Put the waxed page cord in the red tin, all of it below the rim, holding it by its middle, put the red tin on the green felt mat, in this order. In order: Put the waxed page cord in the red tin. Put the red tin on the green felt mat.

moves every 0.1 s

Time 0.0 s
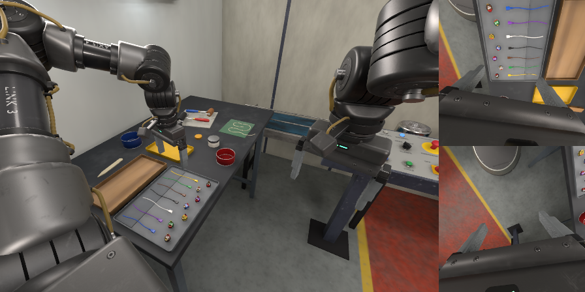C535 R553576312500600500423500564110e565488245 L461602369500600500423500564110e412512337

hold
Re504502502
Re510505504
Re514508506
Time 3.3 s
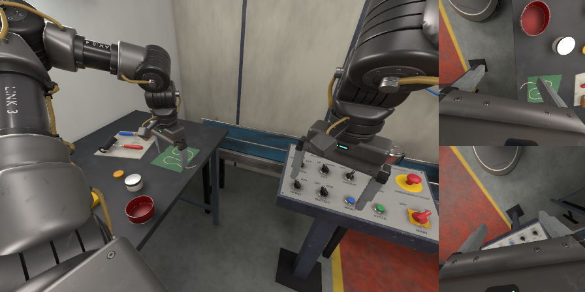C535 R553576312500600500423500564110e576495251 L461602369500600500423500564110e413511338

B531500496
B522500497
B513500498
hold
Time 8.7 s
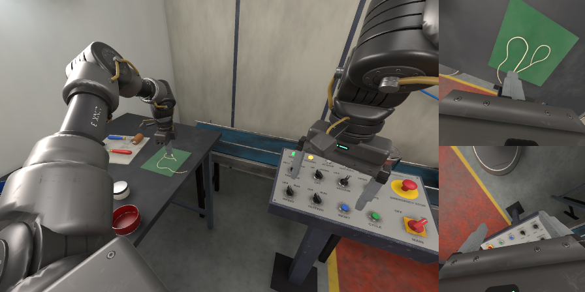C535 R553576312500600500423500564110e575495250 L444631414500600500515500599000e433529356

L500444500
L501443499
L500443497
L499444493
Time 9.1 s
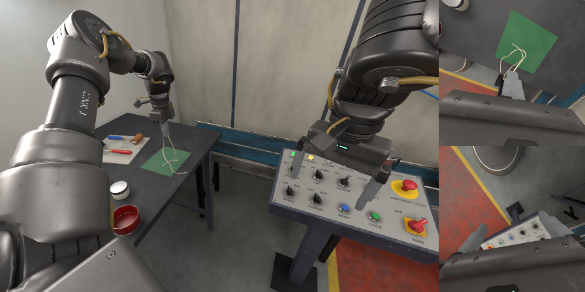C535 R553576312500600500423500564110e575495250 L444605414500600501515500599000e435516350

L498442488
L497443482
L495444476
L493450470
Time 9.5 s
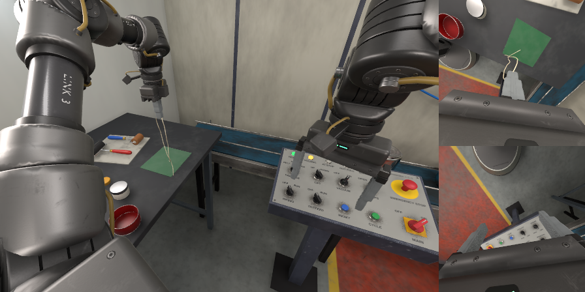C535 R553576312500600500423500564110e575495250 L443584409500600501515499599000e435502340

L492456465e486472470
L491468459e476478469
L490480455
L489491452
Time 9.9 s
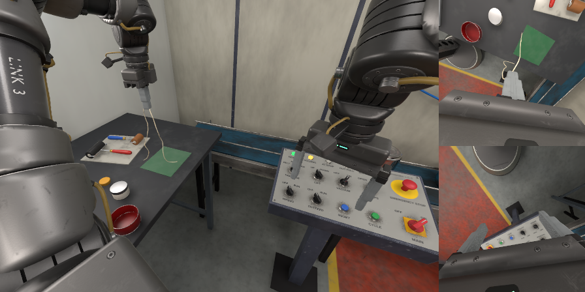C535 R553576312500600500423500564110e575495250 L439567391500600501515499599000e425492326

L489497450
L489501448
L489501449
L489501450
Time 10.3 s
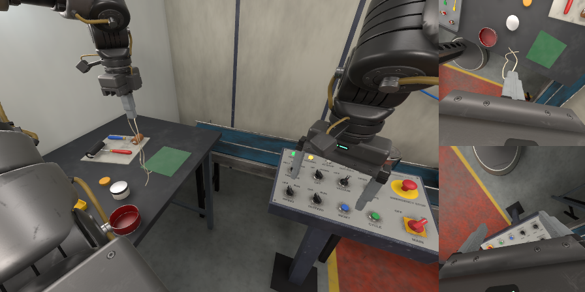C535 R553576312500600500423500564110e575495250 L435566370500600501515499599000e409491312

L489500451
L490501455
L492501460
L493501466499500500500
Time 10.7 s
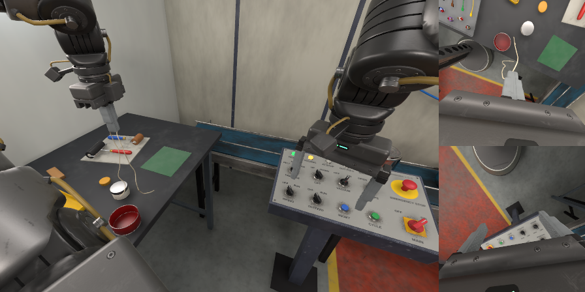C535 R553576312500600500423500564110e575495250 L431566354500600501515499599000e397493298

L494500471
L496500478
L497500484
L498500489
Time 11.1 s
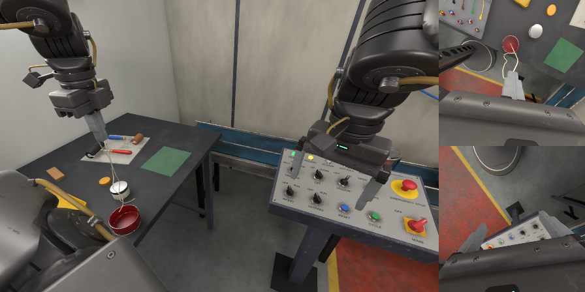C535 R553576312500600500423500564110e575495250 L429566342500600501515500599000e392494290

L499500494
L500500497
hold
hold
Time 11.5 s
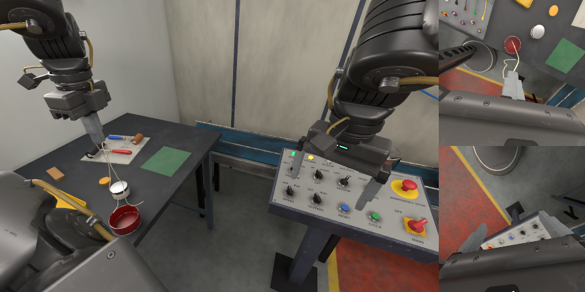C535 R553576312500600500423500564110e575495250 L428567340500600500515500599000e391494288

hold
hold
hold
hold
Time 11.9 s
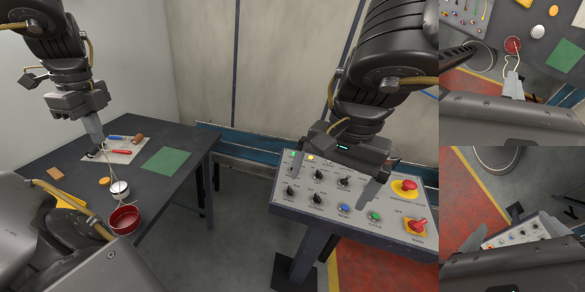C535 R553576312500600500423500564110e575495250 L428566340500600500515500599000e391494289

hold
hold
hold
hold
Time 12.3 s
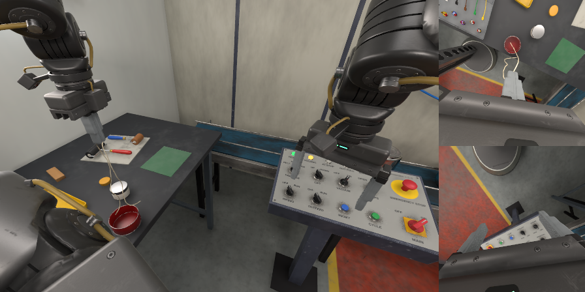C535 R553576312500600500423500564110e575495250 L428566340500600500515500599000e391494289

hold
hold
hold
hold
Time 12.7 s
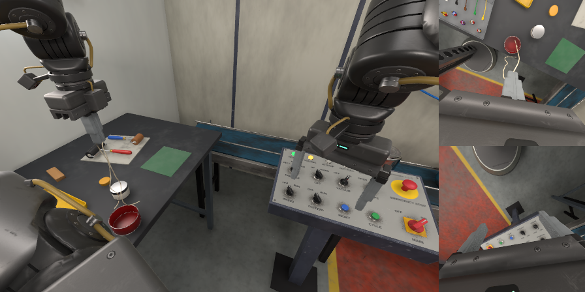C535 R553576312500600500423500564110e575495250 L428567340500600500515500599000e391494289

hold
hold
hold
hold
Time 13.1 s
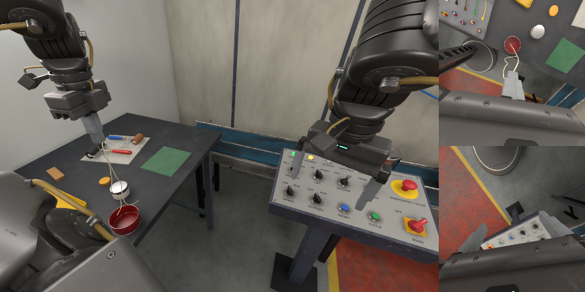C535 R553576312500600500423500564110e575495250 L428567340500600500515500599000e391494289

hold
hold
hold
hold
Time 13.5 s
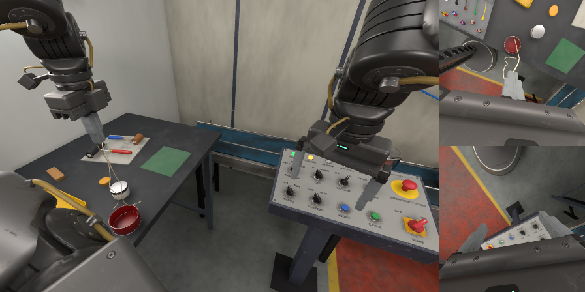C535 R553576312500600500423500564110e575495250 L428567340500600500515500599000e391494289

hold
hold
hold
hold
